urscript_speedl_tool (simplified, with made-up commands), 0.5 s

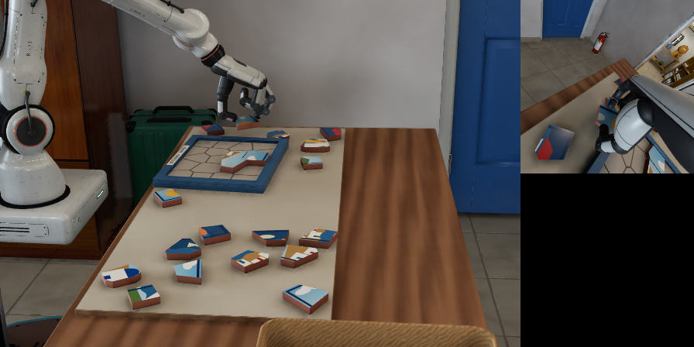R -56 634 1982, 0 100 1, 98 -1 18, 27, tips 23 33 157, 24 100 157, 9 64 89, -14 60 80, -31 60 72. Base. Camera 697, -1 37 93, 100 3 0

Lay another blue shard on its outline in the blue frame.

speedl(in_tool([-0.238, -0.022, -0.021, -0.01, -0.01, 0.45]), a=5)
rq_move(232)
set_thumb([0.000, 0.000, 0.000])
set_index([0.000, 0.000, 0.000])
set_middle([0.000, 0.000, 0.000])
set_ring([0.000, 0.000, 0.000])
set_little([0.000, 0.000, 0.000])
set_base([0.000, 0.000, 0.000])
